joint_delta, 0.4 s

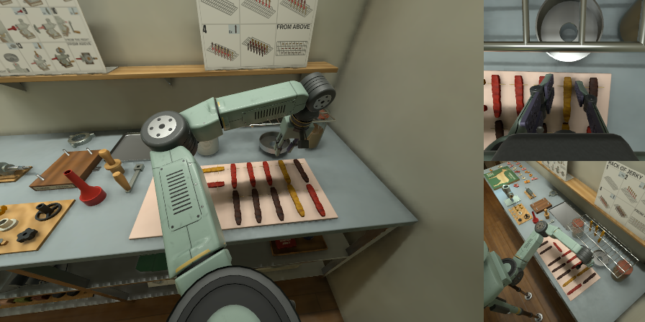R joints -25 106 76 106 89 100 99, 696 -219 94, 30 7 -95, 1 -100 -6, 38. Torso joints 561. Base. Head -6 43. Camera 239 -9 476, 73 -8 -68, -11 -99 0

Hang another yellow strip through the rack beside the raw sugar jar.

R514477544465498470523500 B500500500
